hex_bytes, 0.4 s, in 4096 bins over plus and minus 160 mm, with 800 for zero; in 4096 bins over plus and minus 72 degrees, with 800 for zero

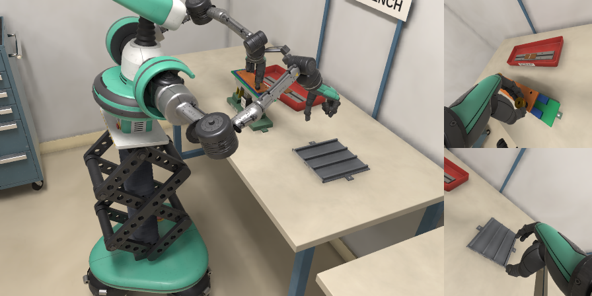R 328 676 1137, 1 100 0, 91 -1 40, 65, tips 15 6 125, 24 86 126, 6 87 125, -10 40 66, -21 39 59. L 156 704 1417, 0 100 0, -17 0 -98, 20, tips 15 -27 124, 24 -62 126, 6 -63 125, -10 -43 56, -22 -42 51. Base. Camera 1750, 1 58 81, 100 -2 0

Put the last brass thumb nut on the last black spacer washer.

80080080080080080051280080080080080080080080080080080080080080080080380D80A8027FBCC0F217FC7E37F4800800800800800800800800800800800800800800800
